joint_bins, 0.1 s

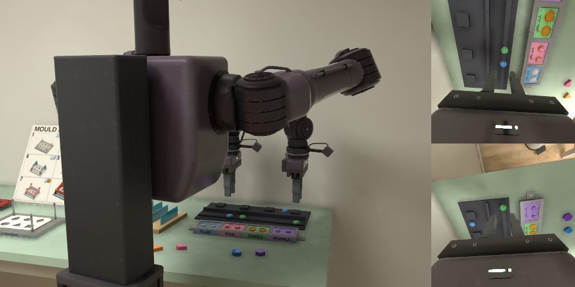R joints 103 29 -118 84 -70 14 48, 546 -171 97, 0 0 -100, -99 -12 0, 29. L joints 104 11 -117 82 -67 16 78, 521 39 97, 0 0 -100, -99 -12 0, 29. Torso joints 718. Base. Camera -723 -515 497, 89 43 -18, 43 -90 -1

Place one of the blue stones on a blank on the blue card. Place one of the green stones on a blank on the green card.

125 127 128 127 130 127 128 67 126 128 127 127 129 126 128 67 128 128 128 128
